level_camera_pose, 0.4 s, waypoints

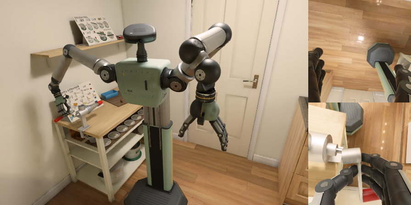R -732 697 1360, 37 88 -29, -29 -18 -94, 0, tips 0 -10 144, 23 9 146, 0 8 146, -23 7 146. L 148 397 547, 0 100 0, -91 0 42, 126, tips 0 76 145, 23 -74 147, 0 -74 147, -23 -74 147. Base. Camera 886, -2 42 91, 100 5 0
R317674590537588471471482406000t500500500i500500500m500500500r500500500 L537599387500600500409500542126t500500500i500500500m500500500r500500500 B500500500

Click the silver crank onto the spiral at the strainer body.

R317685589536586463446486417000t500532480i500479489m500479489r500474485
